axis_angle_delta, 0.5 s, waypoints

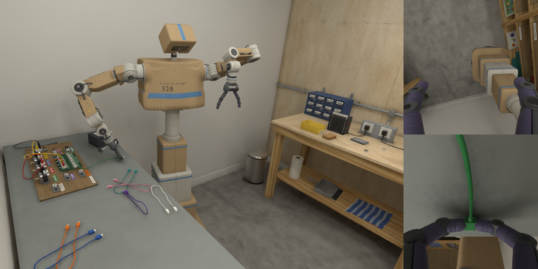R 109 -369 7, -7 43 -90, -99 -16 0, 11, tips 0 -15 129, 0 13 130. L 314 262 377, 0 0 -100, 0 -100 0, 126, tips 0 75 146, 0 -74 147. Base. Camera 1660 -505 814, -84 38 -38, 38 92 6

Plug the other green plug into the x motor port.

right position: 6.4 -11.2 9.5; rotation: -0.79 -0.20 0.58 26.1; gripper: 0.0; thumb: 0.0 0.7 -0.3; index: 0.0 -1.3 -0.7
left position: 0.0 0.0 0.0
base: 0.0 0.0 0.0
